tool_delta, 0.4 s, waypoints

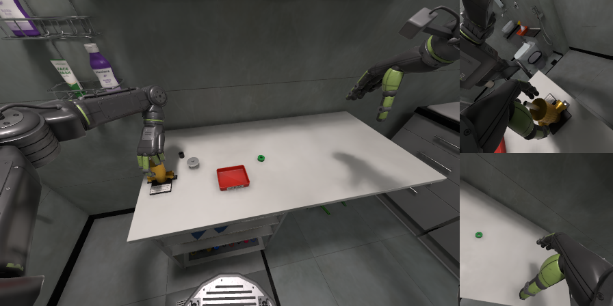R 354 187 377, 0 100 0, -2 0 100, 96, tips 15 -12 123, 21 106 124, 4 106 125, -13 107 122, -28 104 102. L -261 399 363, -1 100 0, 5 1 100, 69, tips 15 -5 124, 24 -88 125, 7 -89 125, -10 -40 66, -21 -39 60. Camera 493, 0 69 72, 100 0 0

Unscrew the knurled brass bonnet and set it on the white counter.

R500500500 L499500500500500494473t500486500i500513500m500514500r500499500l500500500
